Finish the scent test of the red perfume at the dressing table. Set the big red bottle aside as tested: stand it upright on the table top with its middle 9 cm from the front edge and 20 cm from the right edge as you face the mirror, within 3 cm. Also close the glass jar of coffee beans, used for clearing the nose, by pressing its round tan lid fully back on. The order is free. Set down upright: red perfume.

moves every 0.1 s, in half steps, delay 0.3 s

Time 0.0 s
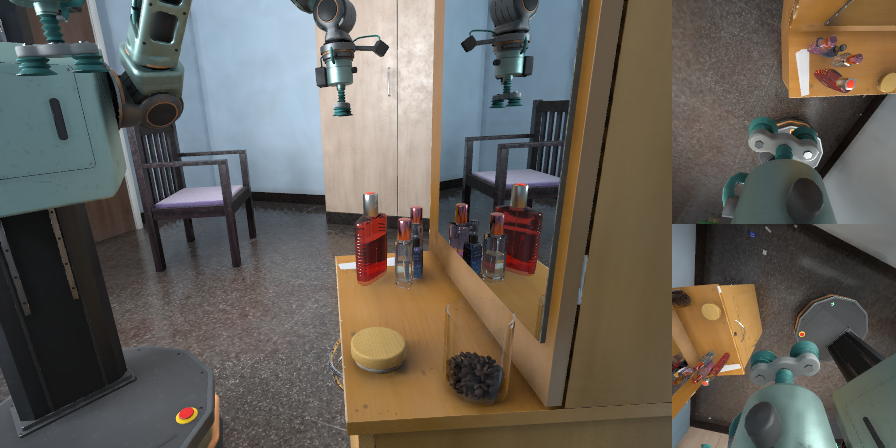C517 R434487350503600504402504480040e362420333 L504504451503600493475494403040e447423416

hold
L500502493498498499500
L500506483498494499500
L501514466497486498500
L504524445494478495500
L506530429490472493500
L507534418489470492500
L506536412489466492500
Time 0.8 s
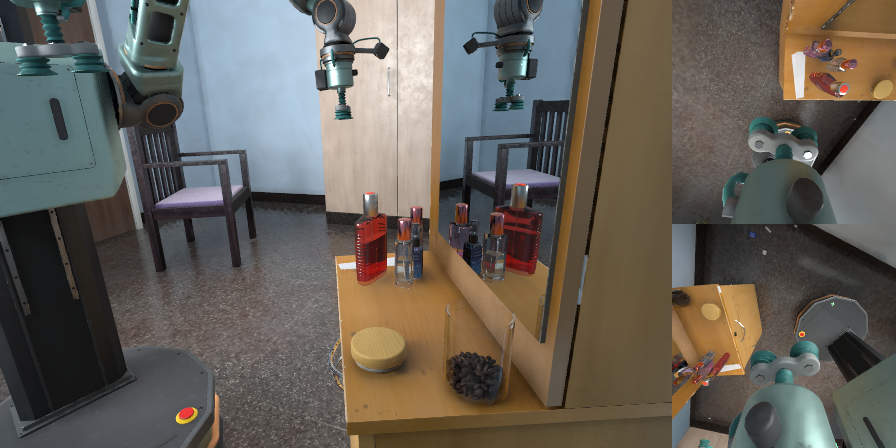C517 R434487350503600504402504480040e362420333 L504506446505600492482493402040e446423414

L507536410489466492500
L507536410487466490500
L507538410487466490500e472516467
L506538412488466493500e474500485
L503538412488466493500e477486500
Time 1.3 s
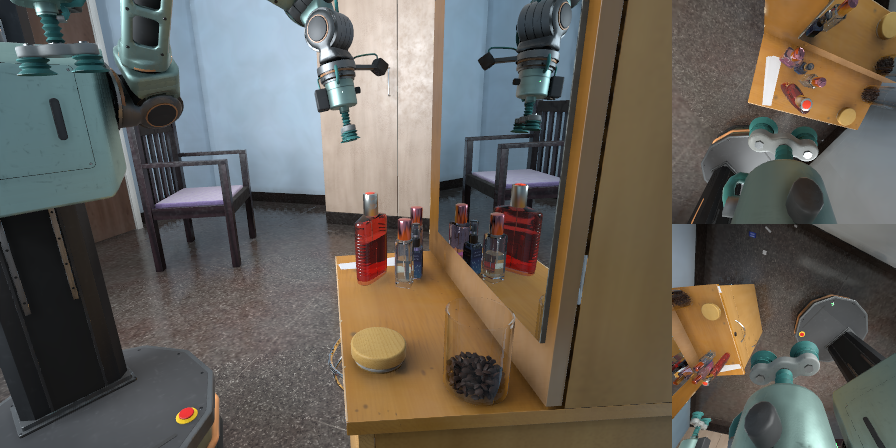C517 R434487350503600504402504480040e362420333 L506515423515598485510484402040e440428405

L499540414486466495500e487482510
L494542415484466498500e498484516
L488544419483466502500e510486520
L483544420482468504500e522490524
L480546420482468504500e523502512
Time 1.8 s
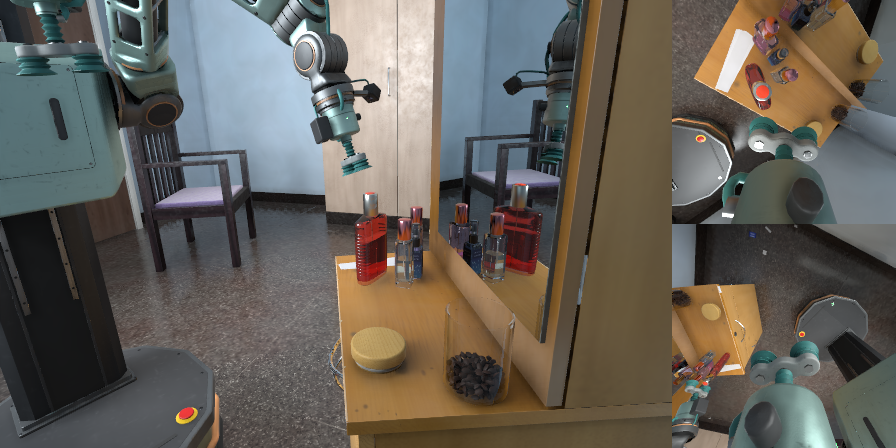C517 R434487350503600504402504480040e362420333 L506526400525595481539472413040e435428401

L480548420482468507500e524514501
L480548420482470507500e524522491
L480546420481470506500e517530480
L482544424482470507500
L483540432484472505500
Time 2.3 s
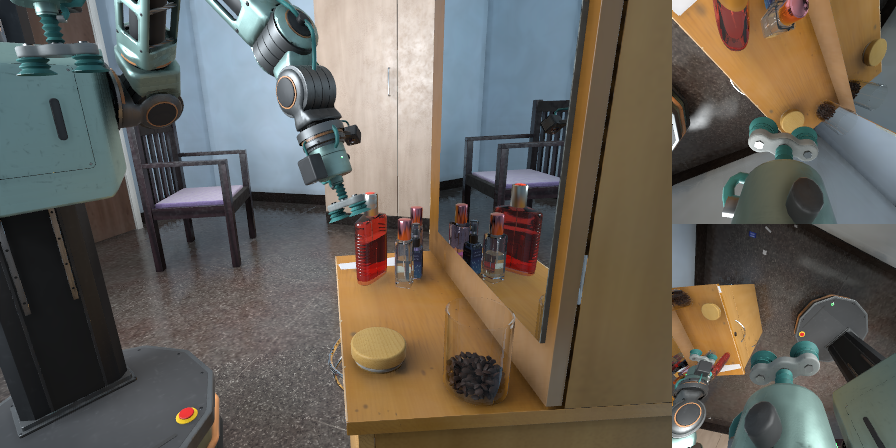C517 R434487350503600504402504480040e362420333 L502539378527593474565462434040e440427405

L487530448488480503500
L491520466492486501500e509516492
L496512482494492501500e512508501
L498504493e506502502
L498500499
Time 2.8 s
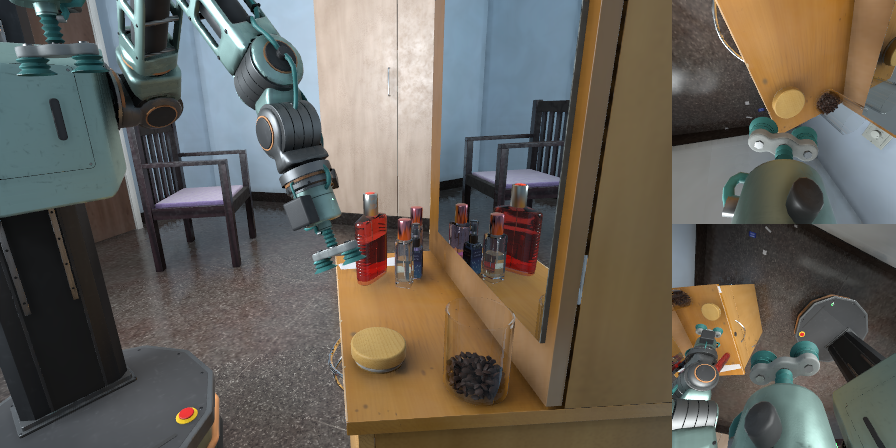C517 R434487350503600504402504480040e362420333 L498549361530590469580459456040e443435398

hold
L499500502500500500460
L502504501503500502500
L503508500506500505500
L505518496510500510500
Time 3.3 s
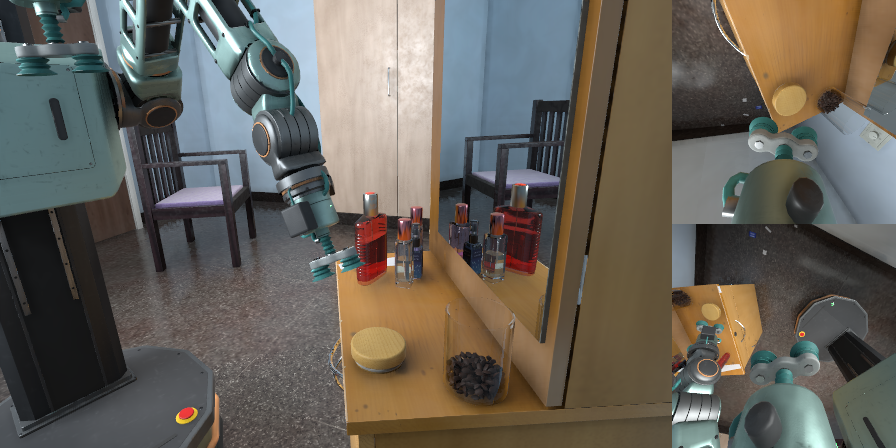C517 R434487350503600504402504480040e362420333 L497550359530590468581458459040e444436399

L506530495516500515500
L509540492522500521500
L510546490526500525500
L510548490526500525500
L509548492525500524500
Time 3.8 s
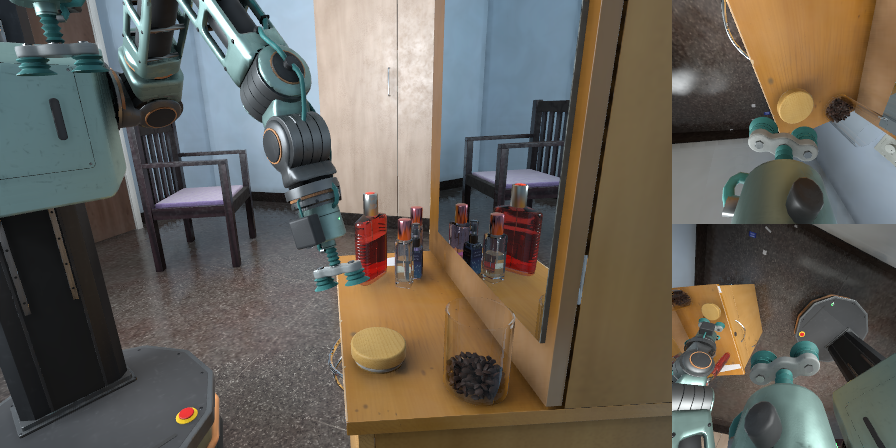C517 R434487350503600504402504480040e362420333 L498555359522595477584470455000e447440397

L505542494518500519500
L504534495513500512500
L502526497508500506500
L500522500
L500516500
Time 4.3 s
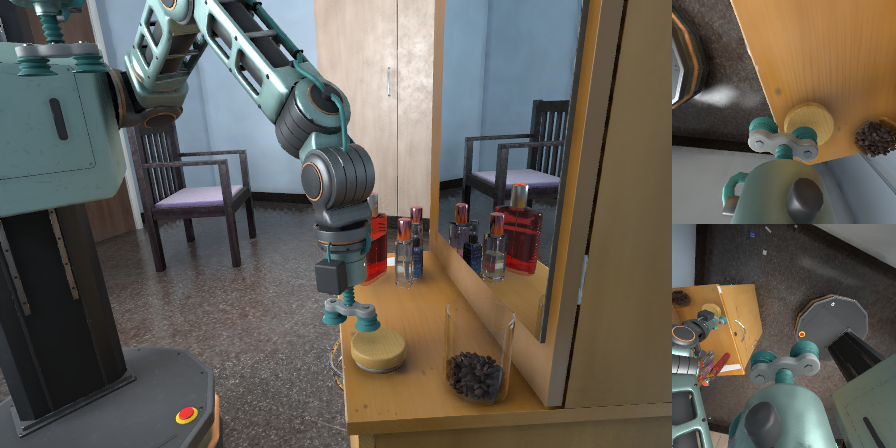C517 R434487350503600504402504480040e362420333 L500567357502600498588497452000e456456394

L500510500
hold
hold
L500504500
hold
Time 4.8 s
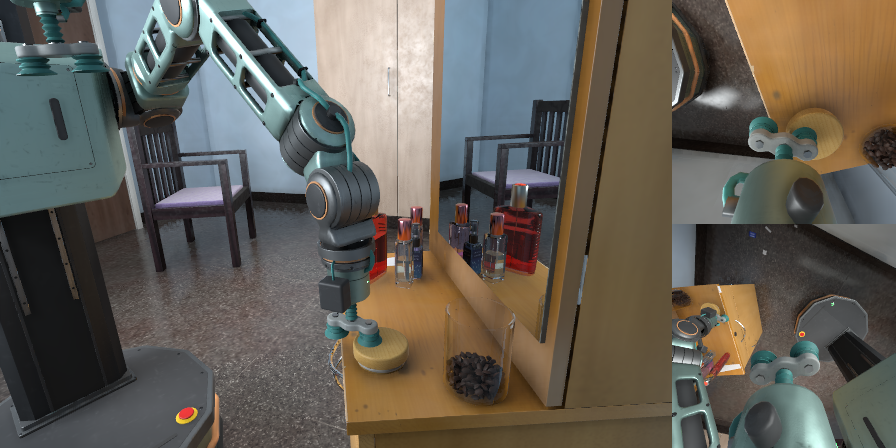C517 R433487350503600504402504480040e362420333 L501571356502600499588498452000e457461393

hold
L500500500
L500496500
L500482500
L500464500
L501446498
L504432495504500508500
L510424490
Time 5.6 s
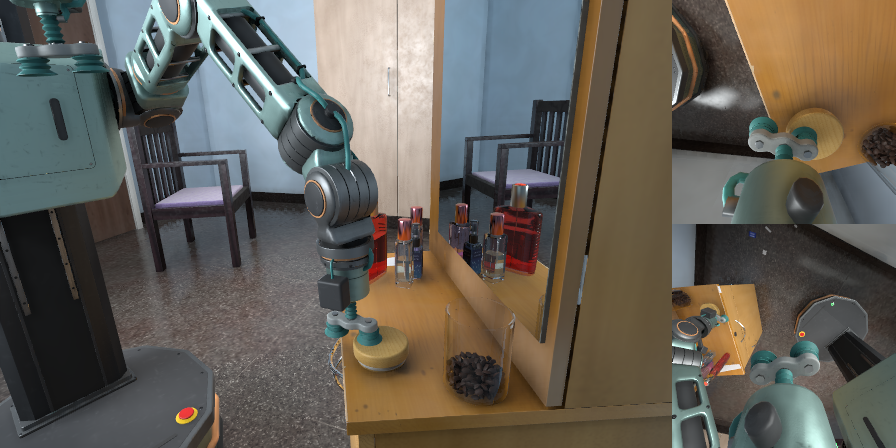C517 R434487350503600504402504480040e362420333 L501570356503600499588497452000e456460393

L518422486
L524430481
L526442475
L524460478
L519476484
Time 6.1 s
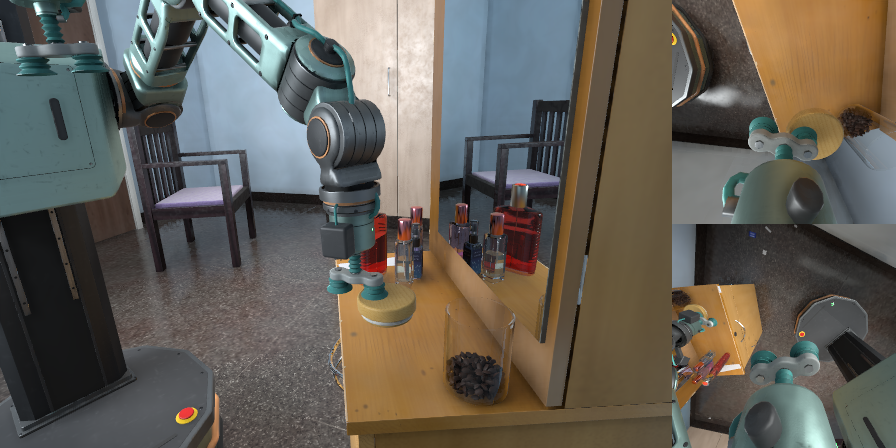C517 R434487350503600504402504480040e362420333 L503552354502600499588498452000e454450396

L512488491
L502494497
hold
L497500500504500508500
hold
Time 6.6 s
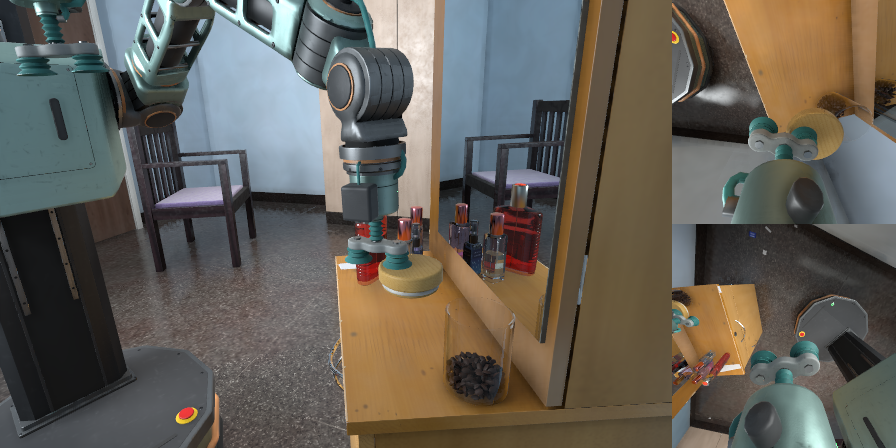C517 R434487350503600504402504480040e362420333 L509542349502600499587498452000e456450398

R500500500
hold
L506500499
L514502495
L528504489
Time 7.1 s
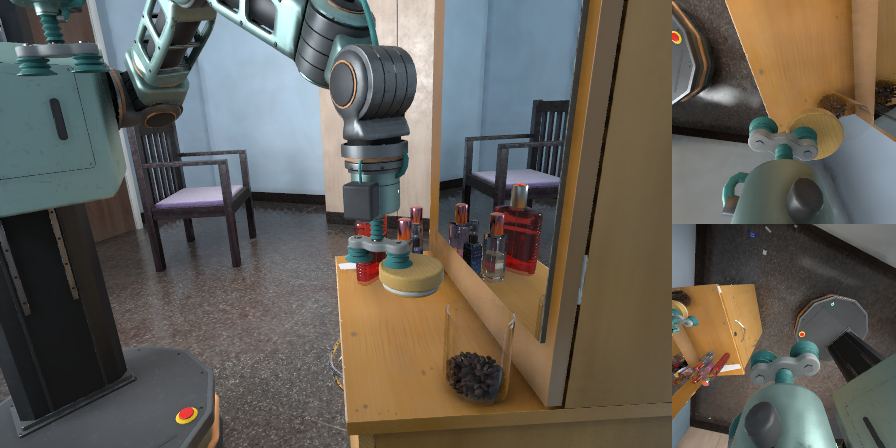C517 R434487350503600504402504480040e362420333 L509542349500600500587499452000e457450398

L542508484
L553508480
L557510478504500505500
L549512482
L531516488
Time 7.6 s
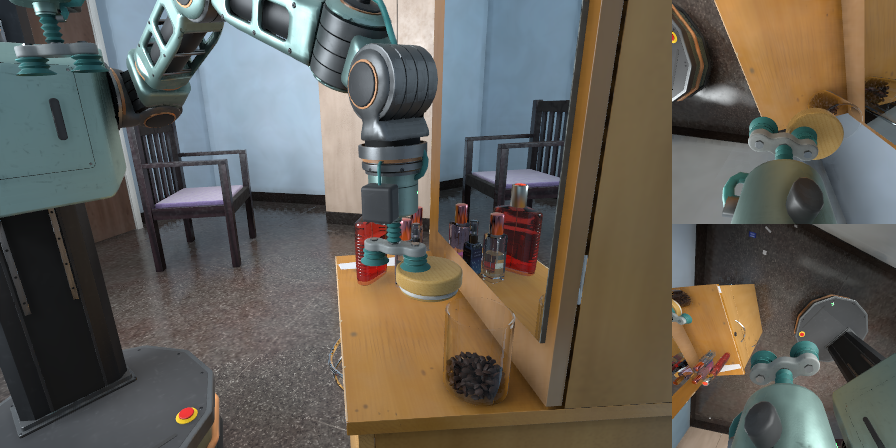C517 R433487350503600504402504480040e362420333 L515543347500600500587500452000e461457398

L514516495
L503518500
L498518503
L496516502
L496512502
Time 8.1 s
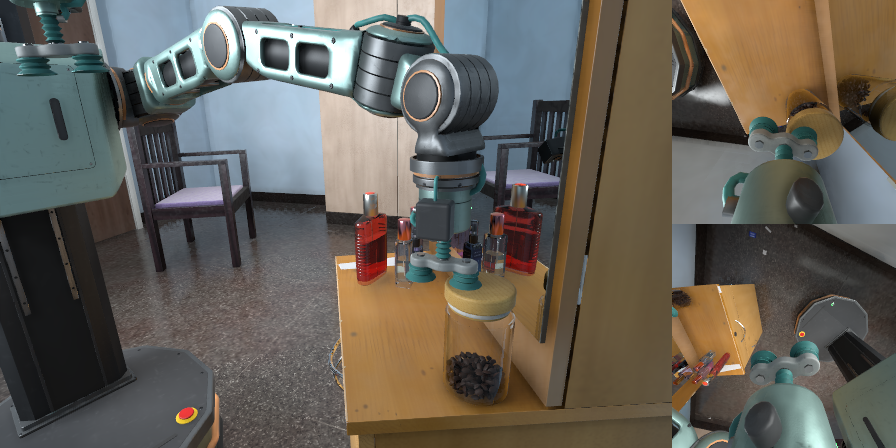C517 R434487350503600504402504480040e362420333 L526546343500600500588500452000e468476399

L496508502
hold
hold
L495508504
L495514504
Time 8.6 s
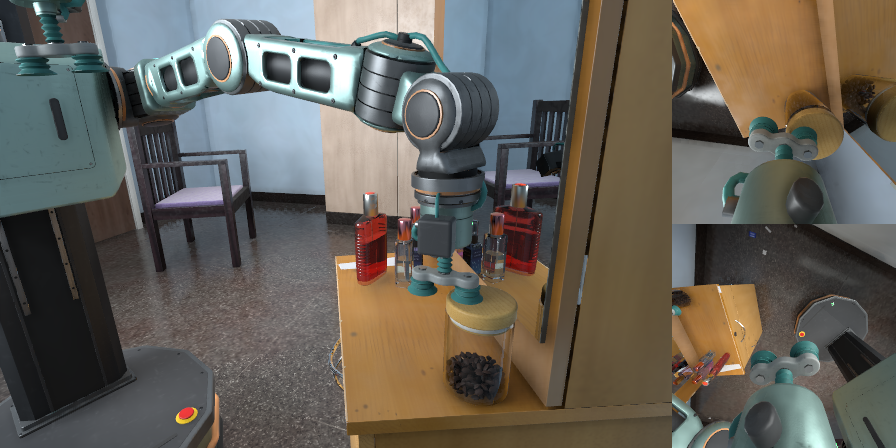C517 R433487350503600504402504480040e362420333 L526550342500600500588500452000e468480398

L495520504
L495526504
L496528502
L496528502
hold
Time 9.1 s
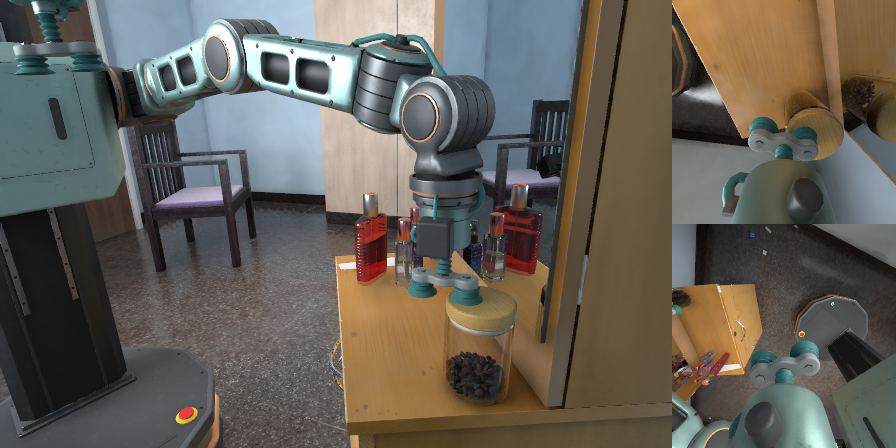C517 R433486350503600503402504480040e362419333 L526550342502600499588498452000e468480398

hold
L495520504
L495512504
L496502502
L496494502
L496490502
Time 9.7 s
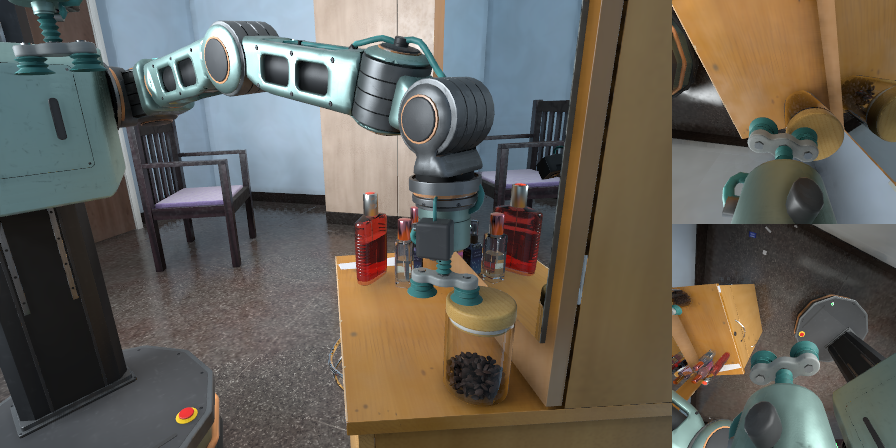C517 R433486350503600503402504480040e362420333 L526551343502600499588498452000e468480398

L495486504
L495488504
hold
hold
L498506503
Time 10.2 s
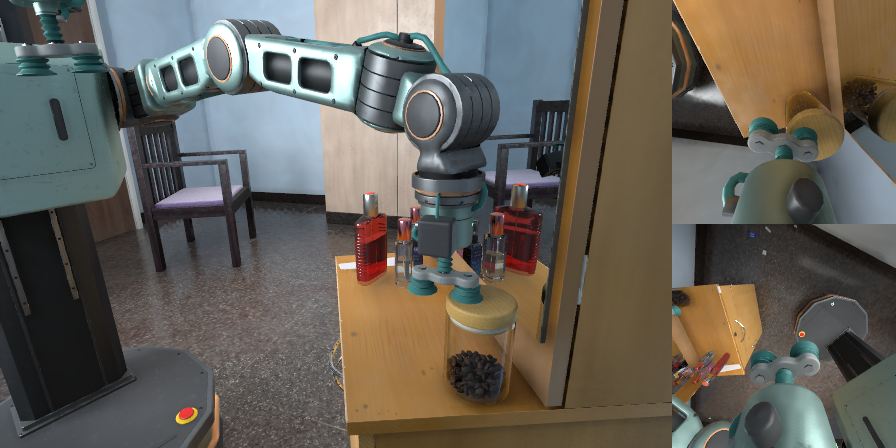C517 R434487350503600504402504480040e362420333 L526549342500600500588500452000e468479398

L496512502
L496516502
L496514502
hold
hold
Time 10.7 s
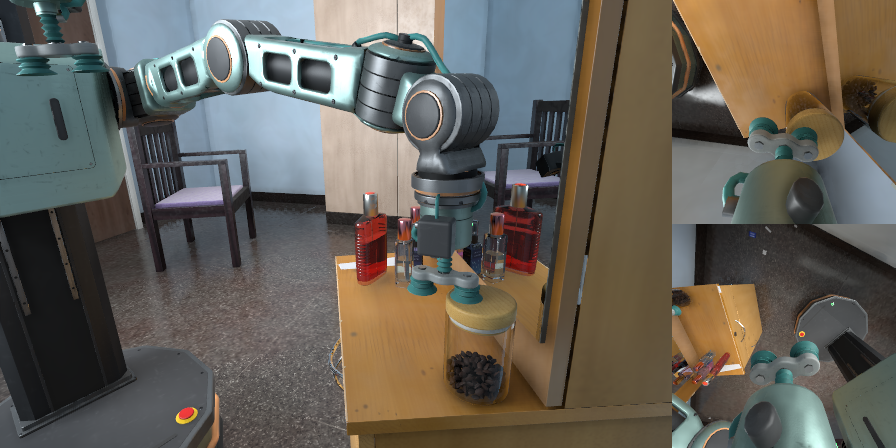C517 R434487350503600504402504480040e362420333 L526550342500600500588500452000e468480398

L498514503
hold
hold
L496512502502500501530
L495510504
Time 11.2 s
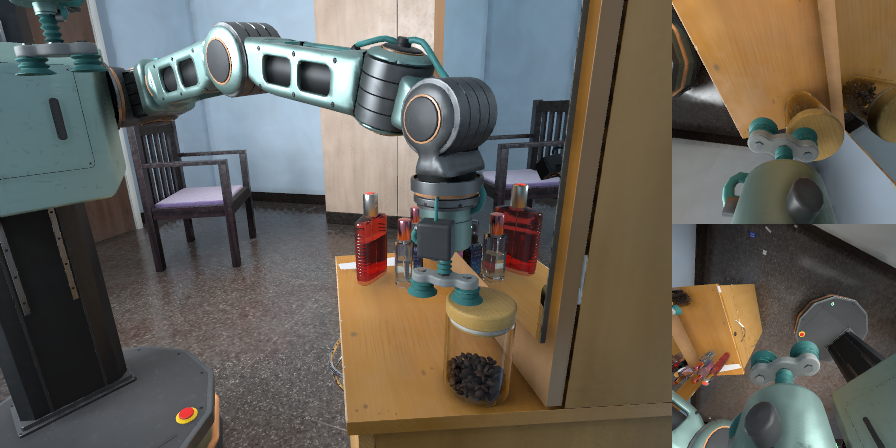C517 R433487350503600503402504480040e362420333 L526551343501600499588499452000e468481398

L496506502
L496500502
L496488502
L492478504500500500500
L484472505496502495500
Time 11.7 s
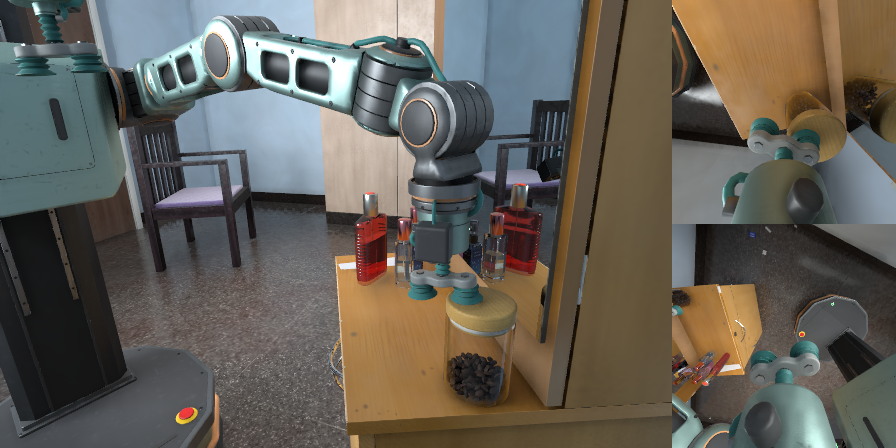C517 R434487350503600504402504480040e362420333 L526551342501600500588499452040e468478398

L475470506493502490500
L469472512492500487500
L466478512491500486500
L472484511493502490500
L480490507495502494500
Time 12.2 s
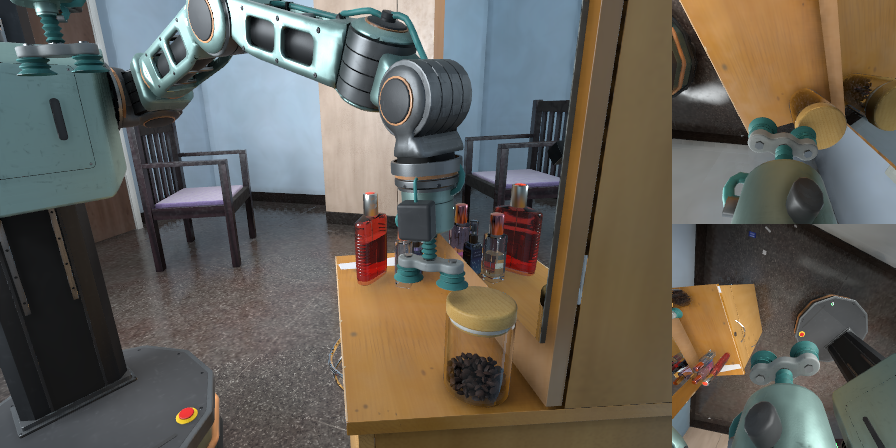C517 R434487350503600504402504480040e362420333 L522545344506600496587493451040e464466397

L492496504498500496500
hold
hold
hold
L493502510498500496500
